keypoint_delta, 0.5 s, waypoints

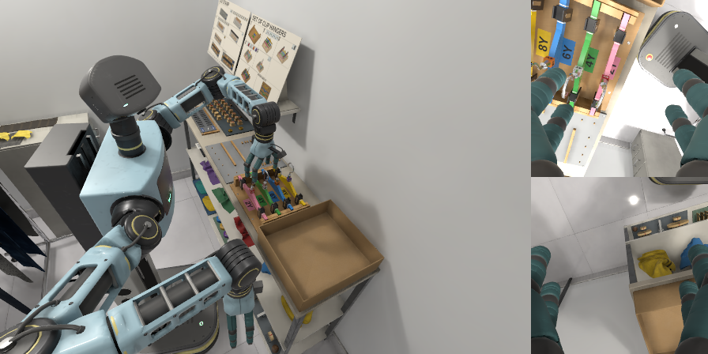R -20 660 243, 0 100 0, -20 0 98, 112, tips 19 -66 131, 19 66 131, -19 66 131, -19 -66 131. L 29 601 700, 0 100 0, -68 0 -74, 89, tips 18 53 131, 19 -53 131, -19 -52 132, -19 52 131. Base. Camera 874, 5 67 74, 100 -7 0

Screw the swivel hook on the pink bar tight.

done
